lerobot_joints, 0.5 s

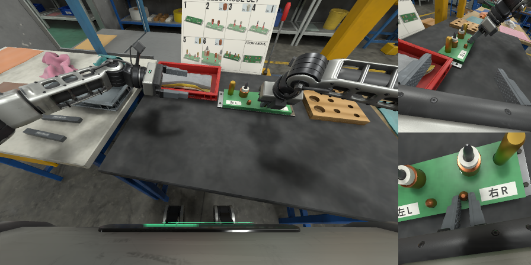R joints 82 59 -91 115 -124 74 72, 488 -253 858, 46 -8 -88, -17 -99 0, 14. L joints 67 46 -78 86 -27 46 -87, 504 51 938, 7 -98 -21, -100 -7 0, 110. Torso joints 345. Base. Head 0 55. Camera 112 0 1207, 57 0 -82, 0 -100 0
{"right_j1.pos": 81.7, "right_j2.pos": 58.6, "right_j3.pos": -91.3, "right_j4.pos": 115.4, "right_j5.pos": -124.3, "right_j6.pos": 74.4, "right_j7.pos": 72.0, "right_grip.pos": 13, "left_j1.pos": 67.2, "left_j2.pos": 45.7, "left_j3.pos": -78.3, "left_j4.pos": 86.2, "left_j5.pos": -26.6, "left_j6.pos": 45.9, "left_j7.pos": -86.6, "left_grip.pos": 100, "t1.pos": 345.1, "forward.pos": 0.0, "left.pos": 0.0, "turn_left.pos": 0.0, "pan.pos": 0.1, "tilt.pos": 54.9}

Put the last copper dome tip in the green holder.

{"right_j1.pos": 81.8, "right_j2.pos": 58.5, "right_j3.pos": -91.2, "right_j4.pos": 115.2, "right_j5.pos": -123.9, "right_j6.pos": 74.6, "right_j7.pos": 71.8, "right_grip.pos": 24, "left_j1.pos": 67.2, "left_j2.pos": 45.7, "left_j3.pos": -78.3, "left_j4.pos": 86.2, "left_j5.pos": -26.6, "left_j6.pos": 45.9, "left_j7.pos": -86.5, "left_grip.pos": 100, "t1.pos": 345.0, "forward.pos": 0.0, "left.pos": 0.0, "turn_left.pos": 0.0, "pan.pos": 0.0, "tilt.pos": 54.9}
